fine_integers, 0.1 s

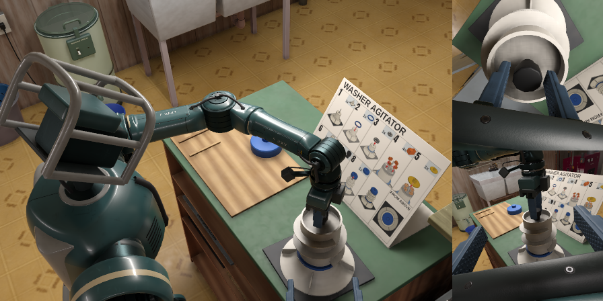R 415 -276 337, 36 93 -6, 93 -36 11, 110. L 525 -44 223, 0 0 -100, 69 72 0, 43. Base. Camera 164 -701 1202, 15 69 -71, 95 -29 -8
41506,-27617,33687,-14977,-11444,-15125,11000,52489,-4450,22292,11693,29155,16,4333,0,0,0

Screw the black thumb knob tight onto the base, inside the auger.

41512,-27617,33680,-14977,-11445,-15125,11000,52488,-4467,22305,7324,30549,17,4333,-19,-2,0
